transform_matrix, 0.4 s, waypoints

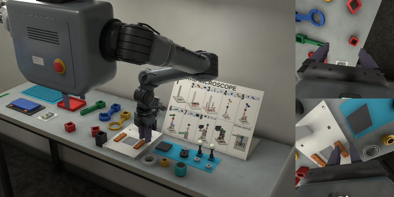R 332 -70 50, 0 0 -100, -33 -94 0, 31. L 315 326 139, 0 0 -100, -100 3 0, 94. Base. Camera -789 -844 914, 74 50 -44, 55 -83 -2
right matrix: 0.943 -0.332 -0.001 0.332 -0.332 -0.943 0.000 -0.070 -0.001 0.000 -1.000 0.050; gripper: 0.031
left matrix: -0.027 -1.000 0.002 0.315 -1.000 0.027 -0.002 0.326 0.002 -0.002 -1.000 0.139; gripper: 0.094
base: 0.000 0.000 0.000

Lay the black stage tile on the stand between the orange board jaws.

right matrix: 0.645 -0.764 -0.001 0.349 -0.764 -0.645 0.004 -0.101 -0.004 -0.002 -1.000 0.048; gripper: 0.080
left matrix: -0.027 -1.000 0.001 0.315 -1.000 0.027 -0.002 0.326 0.002 -0.001 -1.000 0.139
